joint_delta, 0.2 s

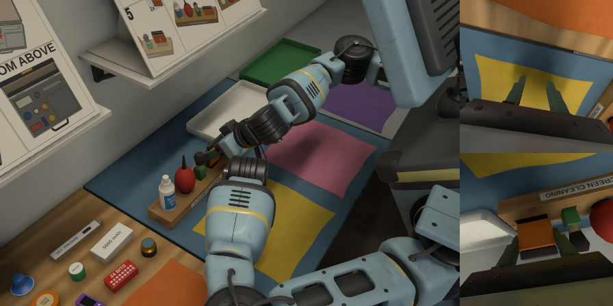R joints 128 -1 -100 83 -130 79 92, 625 77 852, 70 -1 -71, 1 100 -1, 63. L joints 125 61 -93 127 89 -88 -24, 423 256 811, 0 -1 -100, 100 -1 0, 43. Torso joints 296. Base. Camera 152 754 1574, 40 -63 -66, -83 -55 3

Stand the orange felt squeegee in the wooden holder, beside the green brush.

R500501500502500500499494 B500500500
